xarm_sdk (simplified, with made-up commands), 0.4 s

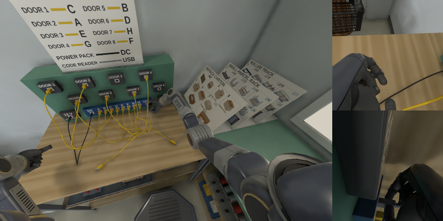R 692 34 78, 38 92 -11, -15 -5 -99, 0, tips 13 36 106, 19 55 110, 6 45 63, -10 43 56, -22 42 51. L 391 472 173, 71 -23 -66, 10 -91 41, 14, tips 17 -27 107, 17 -68 108, 7 -43 74, -10 -40 66, -22 -39 59. Base. Head -9 48. Camera 110 -12 648, 66 -11 -74, -16 -99 0
right.set_servo_cartesian([692.0, 33.9, 78.4, -96.2, 6.7, -23.4])
right.set_gripper_position(0)
right.move_thumb(13.0, 36.0, 106.2)
right.move_index(18.6, 55.4, 109.9)
right.move_middle(6.4, 45.2, 62.6)
right.move_ring(-10.2, 43.3, 56.0)
right.move_little(-21.9, 42.1, 50.8)
left.set_servo_cartesian([391.2, 471.5, 173.3, 148.1, -38.8, 27.4])
left.set_gripper_position(124)
left.move_thumb(17.0, -26.5, 106.6)
left.move_index(17.2, -67.6, 107.8)
left.move_middle(6.6, -43.4, 74.0)
left.move_ring(-10.0, -40.2, 66.2)
left.move_little(-21.6, -39.2, 59.3)
base.move(0.0, 0.0, 0.0)
head.move(-9.4, 47.8)

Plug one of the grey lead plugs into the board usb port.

right.set_servo_cartesian([692.3, 34.8, 79.4, -96.1, 6.6, -23.4])
right.set_gripper_position(39)
right.move_thumb(12.9, 31.7, 106.1)
right.move_index(18.3, 59.8, 109.8)
right.move_middle(6.4, 45.2, 62.7)
right.move_ring(-10.7, 43.0, 55.6)
right.move_little(-22.0, 42.0, 50.5)
left.set_servo_cartesian([391.6, 471.6, 173.1, 147.9, -38.8, 27.5])
left.set_gripper_position(123)
left.move_thumb(16.9, -26.2, 106.6)
left.move_index(17.2, -67.5, 107.9)
left.move_middle(6.6, -43.4, 74.1)
left.move_ring(-10.0, -40.2, 65.5)
left.move_little(-21.4, -39.2, 59.3)
base.move(-0.2, 0.0, 0.0)
head.move(-9.6, 47.8)
